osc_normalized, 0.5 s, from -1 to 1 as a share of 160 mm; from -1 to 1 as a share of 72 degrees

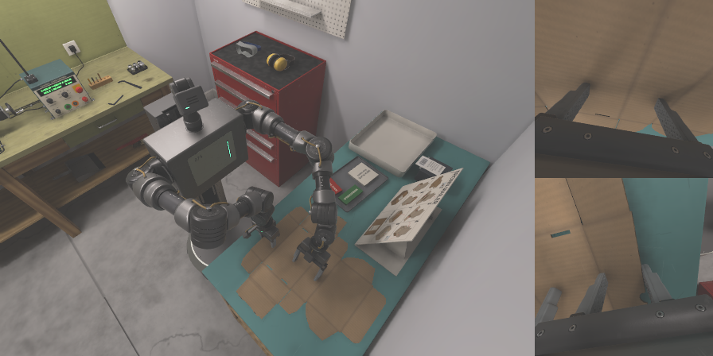R 445 -19 26, 10 0 -99, -99 -2 -10, 52. L 634 3 18, 1 -43 -90, 100 1 0, 99. Base. Camera 823 -352 1098, -45 42 -79, 71 70 -3

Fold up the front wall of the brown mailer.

[0.119, -0.006, 0.175, 0.062, -0.004, 0.004, 0.45, 0.000, 0.000, 0.000, 0.000, 0.000, 0.000, -0.82, 0.000, 0.000, 0.000]
